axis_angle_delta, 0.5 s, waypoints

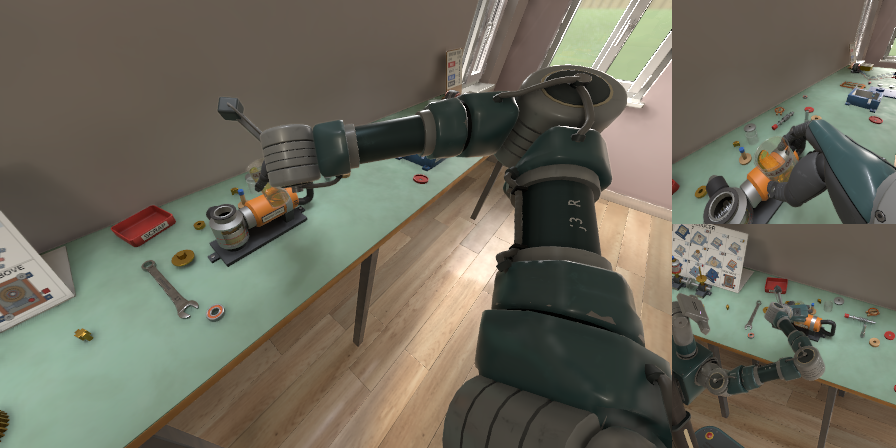R 595 -145 1056, 55 36 -75, 63 -77 9, 45, tips 15 15 124, 24 75 125, 6 76 125, -10 42 56, -22 41 51. Base. Head -30 42. Camera 126 -45 1335, 64 -37 -67, -50 -87 0

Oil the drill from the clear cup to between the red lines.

position: -1.7 -15.2 -1.1; rotation: 0.39 -0.46 -0.80 33.0; gripper: 3.0; thumb: 0.1 2.2 -0.4; index: -0.1 -1.0 -0.2; middle: 0.0 -1.1 -0.3; ring: 0.0 0.0 0.0; little: 0.0 0.0 0.0
base: 0.0 0.0 0.0
head: 0.1 0.0
